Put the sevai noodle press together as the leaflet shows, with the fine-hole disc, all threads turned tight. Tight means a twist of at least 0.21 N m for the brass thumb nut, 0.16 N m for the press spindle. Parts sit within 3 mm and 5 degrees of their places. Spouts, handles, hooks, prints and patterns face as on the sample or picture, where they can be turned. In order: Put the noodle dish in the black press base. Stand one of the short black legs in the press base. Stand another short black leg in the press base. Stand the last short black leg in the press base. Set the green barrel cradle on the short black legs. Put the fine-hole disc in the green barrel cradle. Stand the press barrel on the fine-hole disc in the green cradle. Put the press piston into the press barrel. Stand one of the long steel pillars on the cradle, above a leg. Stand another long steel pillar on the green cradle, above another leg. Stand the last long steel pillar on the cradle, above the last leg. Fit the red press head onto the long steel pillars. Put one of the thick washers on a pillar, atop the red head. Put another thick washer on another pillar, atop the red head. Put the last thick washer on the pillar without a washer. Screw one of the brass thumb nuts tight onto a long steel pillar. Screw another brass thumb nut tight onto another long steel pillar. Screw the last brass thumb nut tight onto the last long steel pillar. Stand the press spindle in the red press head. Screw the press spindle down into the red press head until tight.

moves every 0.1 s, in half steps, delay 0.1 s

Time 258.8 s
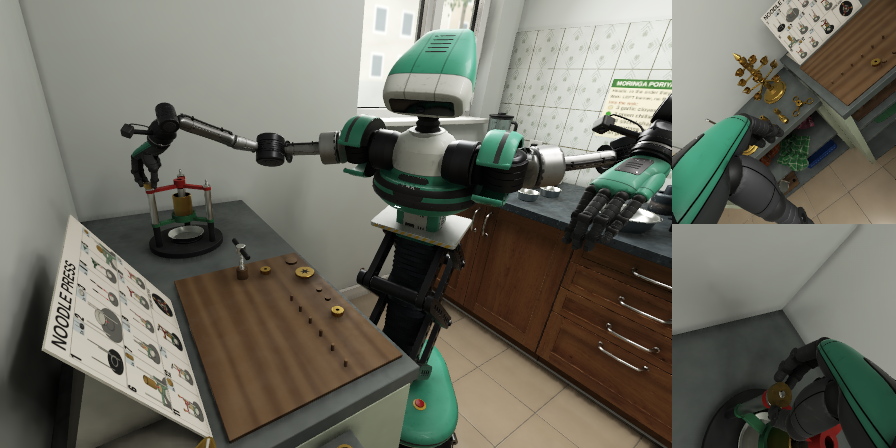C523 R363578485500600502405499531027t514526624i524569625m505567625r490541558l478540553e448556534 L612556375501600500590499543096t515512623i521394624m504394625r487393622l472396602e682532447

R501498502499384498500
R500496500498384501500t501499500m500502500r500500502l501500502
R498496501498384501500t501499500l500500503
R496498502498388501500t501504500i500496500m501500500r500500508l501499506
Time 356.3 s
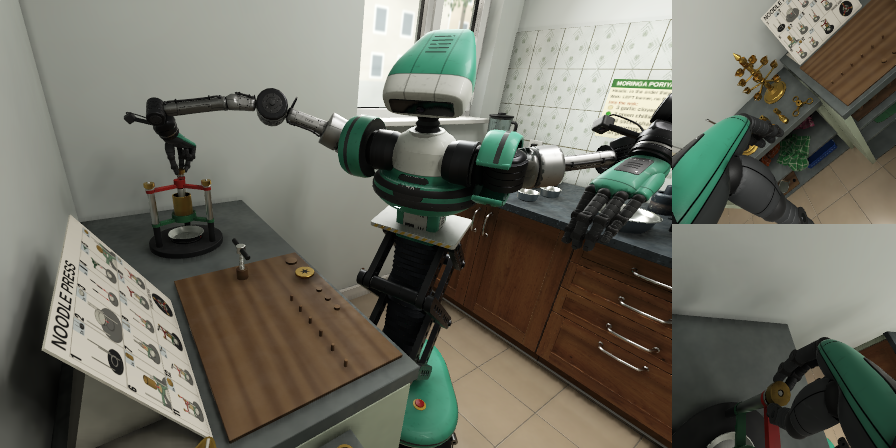C523 R370575523498600501517500599022t516528624i524566625m506565625r490543556l478542551e450524515 L612556375501600500590499543096t515512623i521394624m504394625r487393622l472396602e681532447

R499500498500484500500
R500500500500458500500t500498500i500501500m500501500
R500500500500440500500t500498500i500502500m500502500e534414553
R500500500500432500500t500497500i500502500m500503500
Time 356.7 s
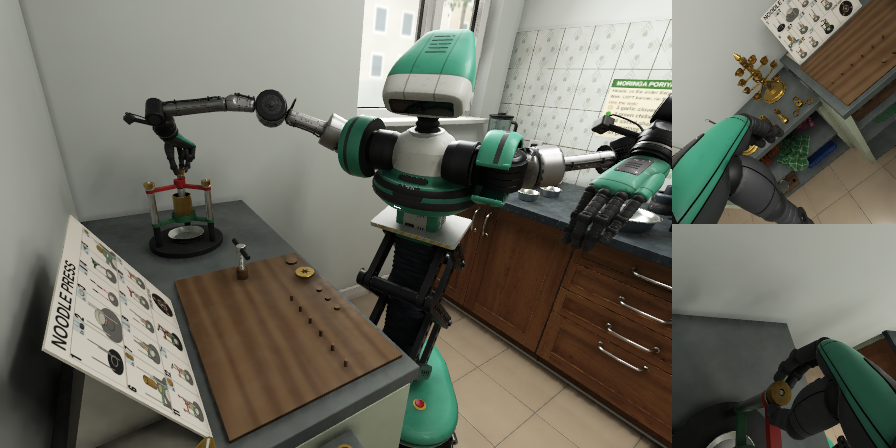C523 R369575523498600501504499600026t516526624i524568626m506567625r490543556l478542551e453517519 L612556375501600500590499543096t515512623i521394624m504394625r487393622l472396602e681532447

R500498500500414500500i500502500
R500498500500396500500i500501500e552438595
R503498501500384500500r500499502l500499501
R503498501500390500500r500497503l501497503e550476601
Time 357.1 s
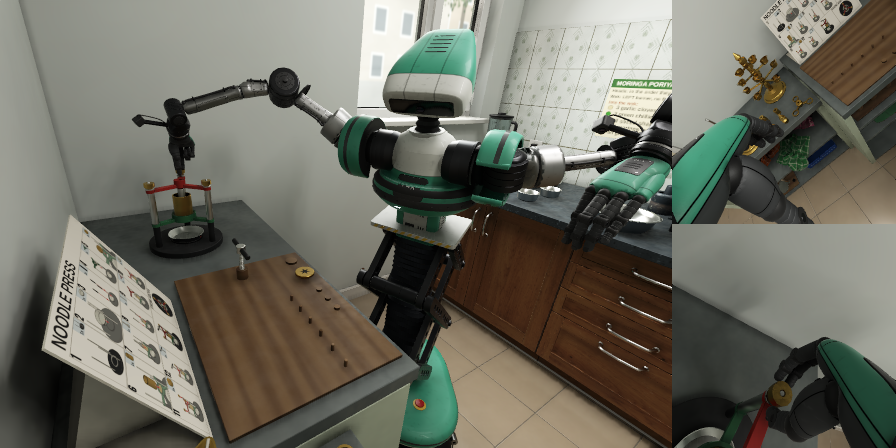C523 R369575524499600501445499584031t516524624i524570626m506570625r490543556l478542551e462505536 L612556375501600500590499543096t515512623i521394624m504394625r487393622l472396602e681532447

R502500499498416501500r500499505l501498505
R500500500499444503500t499499500r500499503
R499500498501458502500r500500502l500500502
R499500498500462500500r500500504l500500502
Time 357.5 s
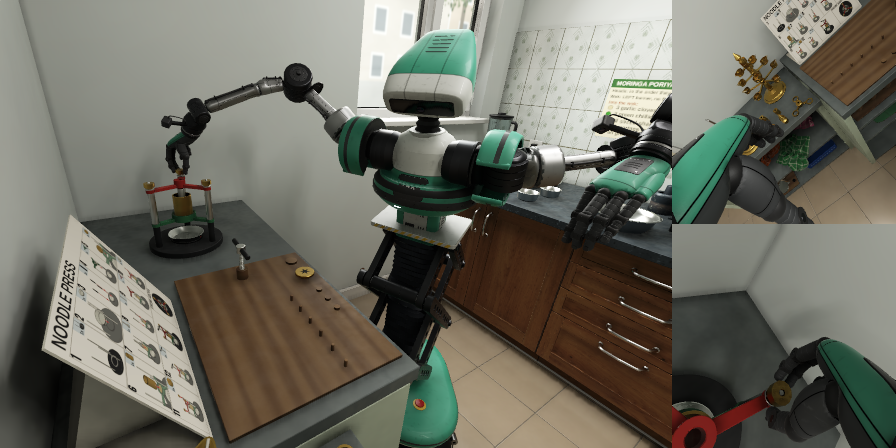C523 R370575524498600501410498543031t515524624i524570626m506570625r490541561l479539556e468505549 L612556375501600500590499543096t515512623i521394624m504394625r487393622l472396602e681532447

R500500500500462500500
R501498502500462500500l500500502
R501498502500462500500r500500502l500500502
R501498502500462500500
